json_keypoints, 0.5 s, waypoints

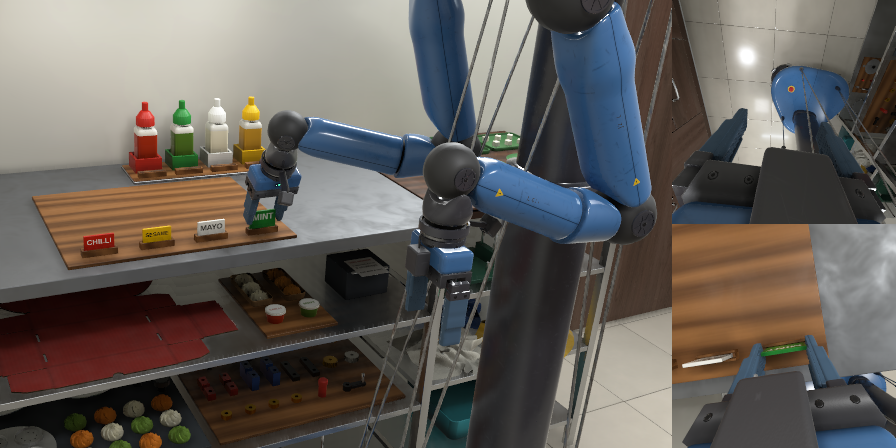R 286 -373 50, 4 -42 -91, -99 -11 0, 55. L 222 216 114, 0 0 -100, 0 -100 0, 94. Base. Camera 779 1113 673, -37 -85 -38, -92 38 7
{"right": {"points": [280.8, -322.4, 158.7, 323.5, -368.6, 49.8, 248.8, -376.7, 49.9]}, "left": {"points": [221.8, 215.8, 234.1, 221.9, 158.9, 114.1, 221.9, 272.9, 114.1]}, "base": [0.0, 0.0, 0.000]}

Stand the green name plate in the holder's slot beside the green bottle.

{"right": {"points": [308.6, -389.5, 224.6, 349.0, -436.1, 115.7, 278.2, -443.2, 115.7]}, "left": {"points": [221.8, 215.9, 234.1, 221.9, 158.9, 114.0, 221.9, 272.9, 114.1]}, "base": [0.1, 0.0, 0.000]}
